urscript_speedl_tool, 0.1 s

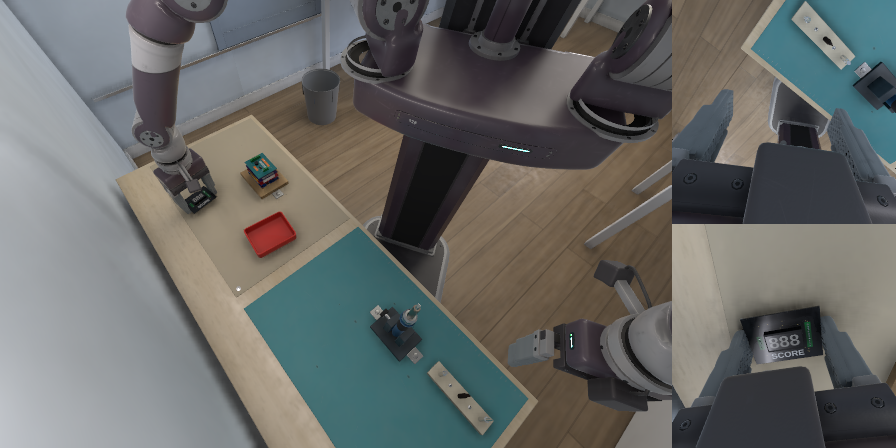R -333 617 449, 0 100 -1, 65 1 76, 68. L 304 448 46, 0 100 0, -94 0 35, 94. Base. Camera 634, 1 85 52, 100 -2 0

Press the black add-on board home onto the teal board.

speedl(in_tool([0.000, 0.004, -0.083, -0.01, 0.00, -0.04]), a=5) # right
rq_move(98) # right
speedl(in_tool([0.000, 0.000, 0.000, 0.00, 0.00, 0.00]), a=5) # left
rq_move(0) # left
set_base([0.000, 0.000, 0.00])
